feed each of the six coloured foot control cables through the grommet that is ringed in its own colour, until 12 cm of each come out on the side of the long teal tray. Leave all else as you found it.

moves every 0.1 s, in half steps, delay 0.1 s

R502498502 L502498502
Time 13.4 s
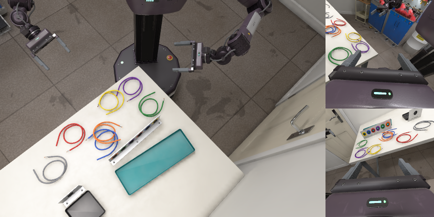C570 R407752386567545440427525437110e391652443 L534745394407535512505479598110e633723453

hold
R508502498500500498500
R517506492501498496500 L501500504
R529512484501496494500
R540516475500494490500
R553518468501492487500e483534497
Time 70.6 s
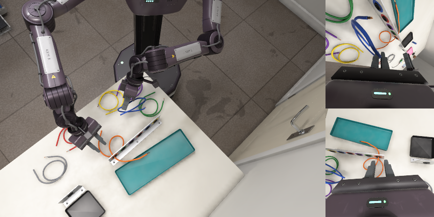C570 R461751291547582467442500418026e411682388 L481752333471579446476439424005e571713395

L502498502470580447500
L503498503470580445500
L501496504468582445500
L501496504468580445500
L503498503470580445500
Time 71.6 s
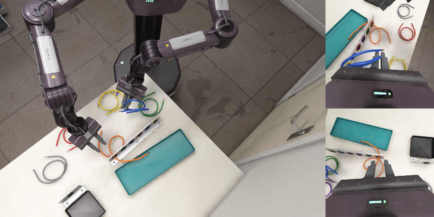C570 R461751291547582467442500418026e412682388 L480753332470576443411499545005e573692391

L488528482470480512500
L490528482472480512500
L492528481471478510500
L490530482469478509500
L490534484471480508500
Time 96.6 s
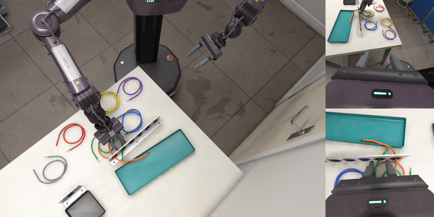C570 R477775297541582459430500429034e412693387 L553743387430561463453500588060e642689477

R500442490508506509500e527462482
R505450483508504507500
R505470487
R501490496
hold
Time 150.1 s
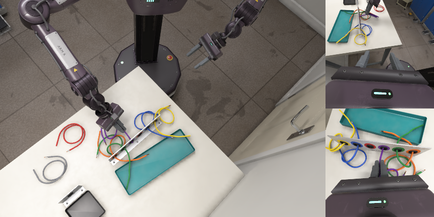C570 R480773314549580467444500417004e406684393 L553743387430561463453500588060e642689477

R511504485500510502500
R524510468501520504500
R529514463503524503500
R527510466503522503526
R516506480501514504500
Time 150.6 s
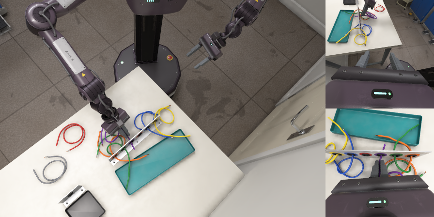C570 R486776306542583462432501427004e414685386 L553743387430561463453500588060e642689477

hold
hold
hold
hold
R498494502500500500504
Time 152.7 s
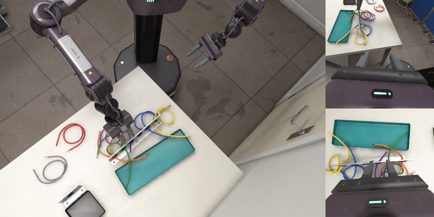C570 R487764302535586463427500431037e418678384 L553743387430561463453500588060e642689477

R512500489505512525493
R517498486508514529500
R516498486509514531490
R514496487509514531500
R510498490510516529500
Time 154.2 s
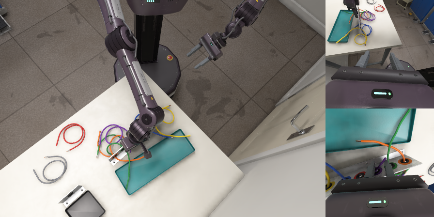C570 R489779296482598488419479445027e479694376 L554743387430561463453500588060e642689477

R507498515e502492500
hold
hold
R497496505500500500473
hold
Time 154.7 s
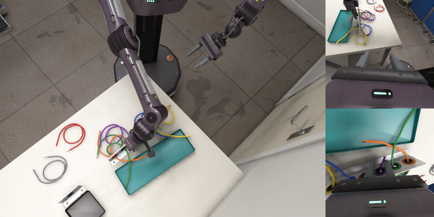C570 R492779297482598488419478445027e481694377 L553743387430561463453500588060e642689477

hold
hold
hold
hold
R499496504498500498500
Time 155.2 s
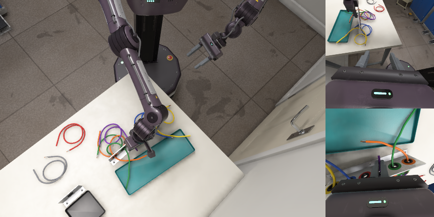C570 R492779297481598488419478445004e481694377 L553743387430561463453500588060e642689477

R511478494495494495500
R523462481492490490500
R530472477486484484500
R535488474482480481500
R537496474481480477500
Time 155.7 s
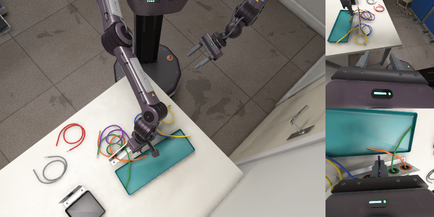C570 R499773292494597477424480438004e472687374 L553743387430561463453500588060e642689477

R539500473482480475500
R541498473482478475500
R542498475484478475500
R542498475484480475500
R540498475484482475500
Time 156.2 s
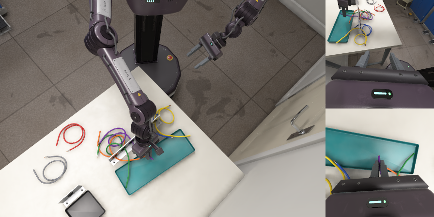C570 R511773284521591464433486427004e461687373 L553743387430561463453500588060e642689477

R540498475484480475500
R540496475486480472500
R542496475488482472500
R538494478488484474500
R522496489492488483500
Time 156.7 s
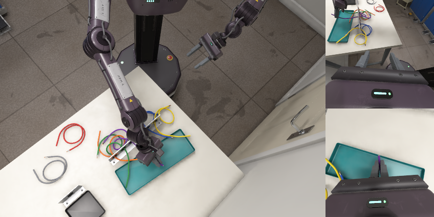C570 R522773277546579460443492418004e459693373 L553743387430561463453500588060e642689477

R506498499
R498498502498500498500
hold
hold
hold
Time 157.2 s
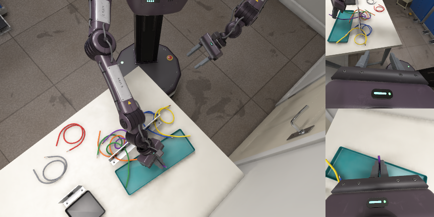C570 R524773275551575459446492416004e460696373 L553743387430561463453500588060e642689477

hold
R497498505
R495498507
hold
hold
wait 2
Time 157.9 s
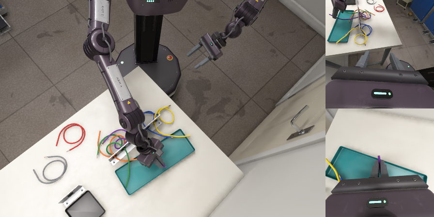C570 R523773276551575459446492417004e459696373 L553743387430561463453500588060e642689477

R498498502500500500522
hold
R497498505
hold
hold
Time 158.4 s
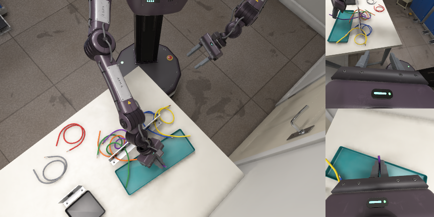C570 R523773276551576459446492416004e459696373 L553743387430561463453500588060e642689477

hold
hold
hold
R498494509502500500495
R495472536511504502500
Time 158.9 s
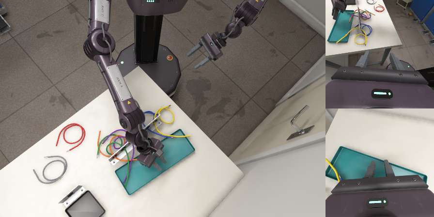C570 R523773276551576459446492416026e459696373 L553743387430561463453500588060e642689477

R491448565518506506492
R479452586519506512500
R471474596522504516492
R465498597521504520500
R461512596517504521500
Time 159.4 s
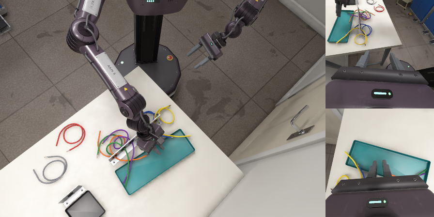C570 R520764293543584468442499418016e446683374 L553743388430561463453500588060e642689477

R457518597517504521500
R458516593516502519500
R474508559509500512500
R488502523503500505500
hold
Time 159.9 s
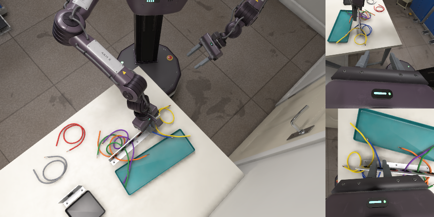C570 R511767315528594479440499420016e437677376 L553743387430561463453500588060e642689477

hold
R498500500
hold
R498512502505500505500
R500534500511498514500
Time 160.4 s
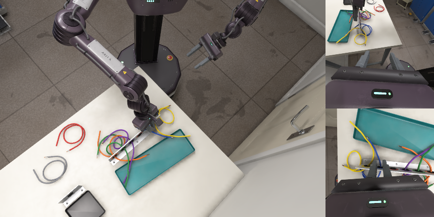C570 R511768315527594480440500420016e439678376 L553743387430561463453500588060e642689477

R504544499514496519500
R504544499512498518500
R500538502509500512500
R497534503506500509500
R496524501503500505500
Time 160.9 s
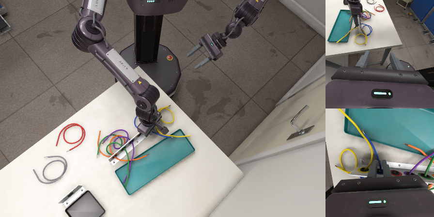C570 R512778315514599490441500419016e454682373 L554743387430561463453500588060e642689477

R498510502
hold
R498498502500500500484
hold
hold
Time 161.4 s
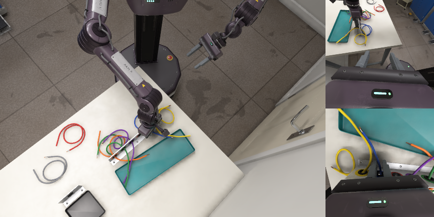C570 R512781315511599492441500419016e457684373 L553743387430561463453500588060e642689477

hold
hold
hold
R500498500498502498500
R506492491492508491500
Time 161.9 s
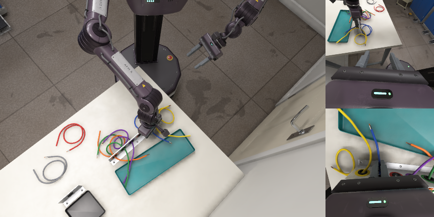C570 R512782315511599492441500419005e457684373 L553743387430561463453500588060e642689477

R512484481488516484500
R513480475484522481500
R516480470482522481500
R523482464482520481500
R529484455482520481500
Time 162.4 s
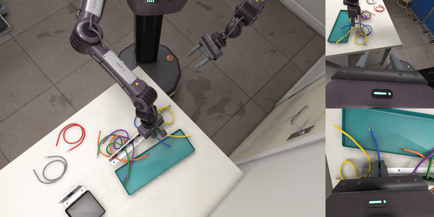C570 R516778308523594476429499430005e449685373 L553743387430561463453500588060e642689477

R530486451483518485500
R532490448483516487500
R534490448483516487500
R530490451485516489500
R518492470490510492500
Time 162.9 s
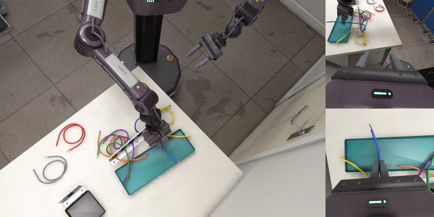C570 R525775294529586458418500443005e455690373 L553743387430561463453500588060e642689477

hold
hold
hold
R498498502
hold
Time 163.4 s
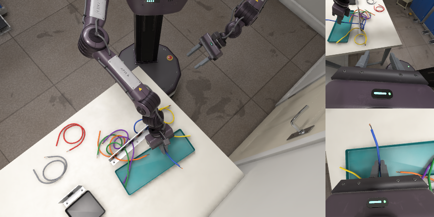C570 R527774291530584455416500445005e455690373 L553743387430561463453500588060e642689477

hold
hold
hold
R498498502500500500521
hold
hold
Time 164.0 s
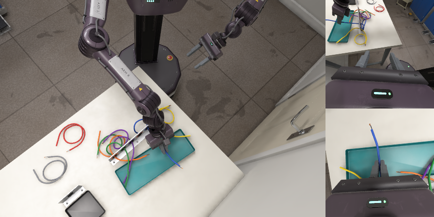C570 R527774291530584455416500445005e455690373 L553743387430561463453500588060e642689477

hold
hold
hold
R487480507500504500500
R468446515500508500500e466462503
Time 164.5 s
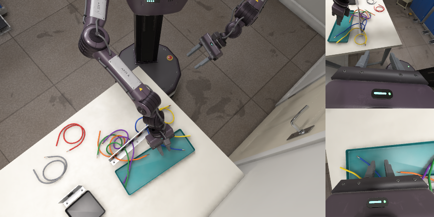C570 R527774291529584455416500445026e455690373 L553743387430561463453500588060e642689477

R450426523500512500500
R433432531500516500500
R422450535500518500494
R412468537500518500500
R410480537500518500490
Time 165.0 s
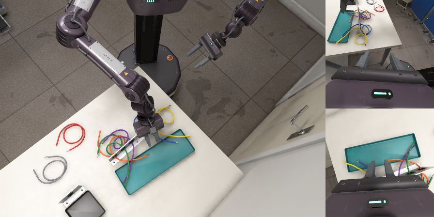C570 R511758298523584451409500458026e439680375 L553743387430561463453500588060e642689477

R408482540502520500500
R429486531502516500500
R464494516
hold
hold
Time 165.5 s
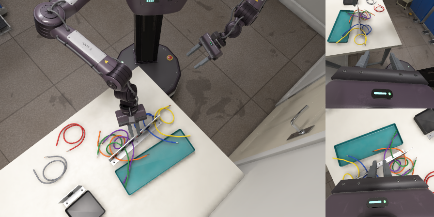C570 R494755305517584448405500469016e422678382 L553743388430561463453500588060e642689477

hold
hold
hold
R455508508498508500500e476500513
R411518513498516500500e449504529
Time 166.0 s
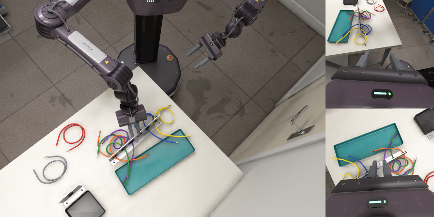C570 R493755305517584448405500469016e422678382 L553743387430561463453500588060e642689477

R393522515498518498500
R393522515498518498500
R395522514498518500500
R399522513498518500500
R399522515498518500500
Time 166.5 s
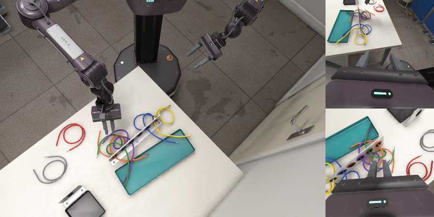C570 R464762309507583445401500486016e406681393 L553743387430561463453500588060e642689477

R397522516498518500500e460512541
R397522516498520500500e464508544
R399520513498518500500
R399522513498518500500
R397522516498518500500
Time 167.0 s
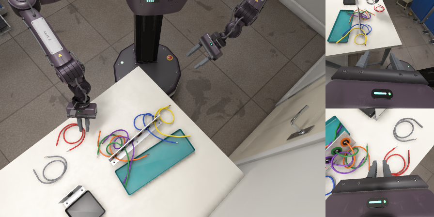C570 R433769312496582443400499506016e393685409 L553743387430561463453500588060e642689477

R397520516498518498500
R401522513498518500500
R418532497498514500500
R437536485498512500500
R465524487
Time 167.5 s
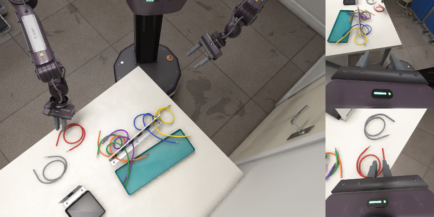C570 R409777313488581443402500521016e389689415 L553743387430561463453500588060e642689477

hold
hold
hold
hold
hold
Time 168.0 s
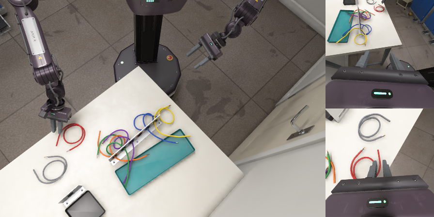C570 R407778312487581443402500521016e389689415 L553743387430561463453500588060e642689477

hold
R504498499
hold
R502498502
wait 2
R494518473e521496463
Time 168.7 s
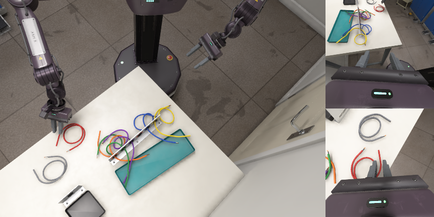C570 R408778312487581443402500521016e389689415 L553743387430561463453500588060e642689477

R487536448
R491536459
R496526491
R490510510500510500500
R483500518500518500500
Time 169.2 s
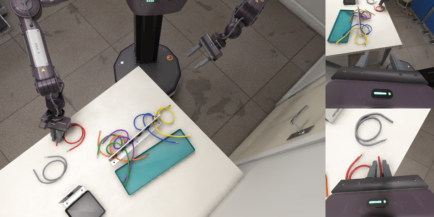C570 R406786304487581443402500522016e394690406 L553743387430561463453500588060e642689477

R481498518500520500500
R482500520500522500500
R498500529500526500500
R516498537500528500500
R525496542500530500500
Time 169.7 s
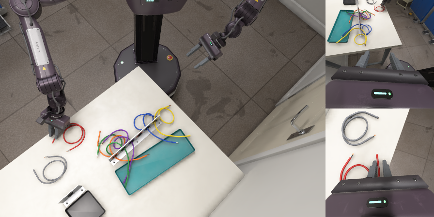C570 R403786310475581448410500543016e394690407 L553743387430561463453500588060e642689477

R523498542498528502500
R514500526498516502500
R504500509500506500500
hold
R500498502502500500484
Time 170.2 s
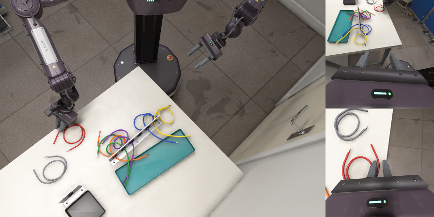C570 R407786317466581452418500557016e394691406 L553743387430561463453500588060e642689477

hold
hold
hold
hold
hold
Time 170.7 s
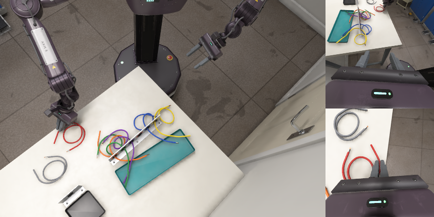C570 R407786317467581452418500557004e395691406 L553743387430561463453500588060e642689477

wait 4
R499498504
hold
hold
hold
R502466502498494500500
R504432501498486500500
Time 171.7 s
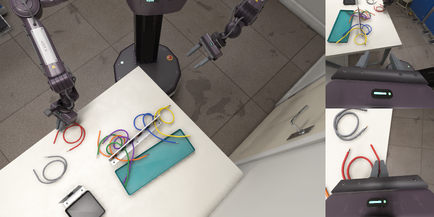C570 R407786317467581452418499557004e394691406 L553743387430561463453500588060e642689477

R507408503498482500500
R509398504498480500500
R513394503500478500500
R515394505500478502500
R522398508498478502500
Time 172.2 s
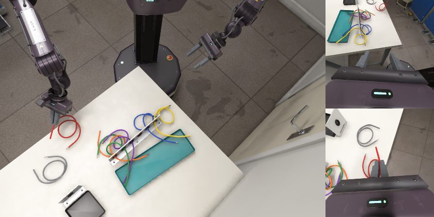C570 R409756318477580445408500538004e387687419 L553743387430561463453500588060e642689477

R535404511498476500500
R561422518498474500500
R585444523498472500500
R598470528500474500500e508486488
R605486531500476500500e510484478
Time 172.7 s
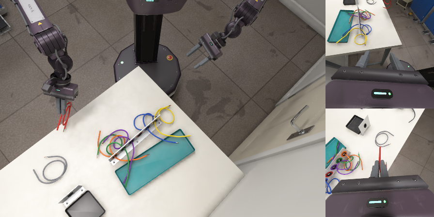C570 R427738323491579440401500515004e387684422 L553743387430561463453500588060e642689476

R607492531498478500500e513482473
R605496533498478498500
R603496533498478498500
R603496533498478500500
R606496535500478500500
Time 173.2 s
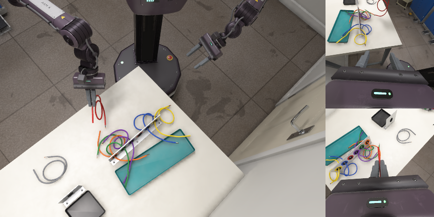C570 R456737331503578437400499494004e391680413 L553743387430561463453500588060e642689476

R606496535500478498500
R605496533498476498500e537474451
R603498531498476498500
R595516525498474500500
R581538516500470498500
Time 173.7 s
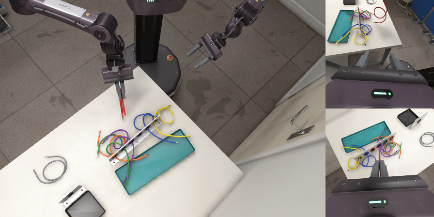C570 R485738340518577439404499471004e401675399 L553743387430561463453500588060e642689476

R540562498500472498500
R502578479498476498500
R480586472498478498500e473540526
R471584469498480498500
R471580467498482498500
